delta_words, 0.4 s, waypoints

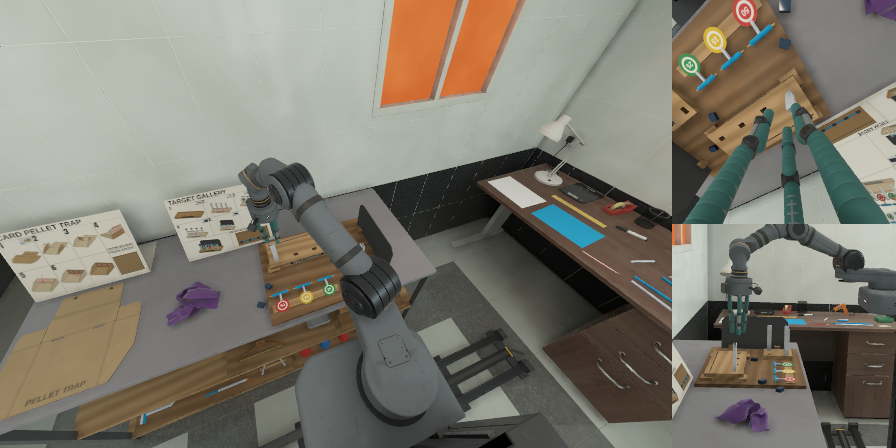R -256 715 590, -1 100 1, -88 0 -48, 33. Base. Camera 919, 0 73 68, 100 0 0

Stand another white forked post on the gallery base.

R right 100 up 30 near 30 ccw 25 B500501500
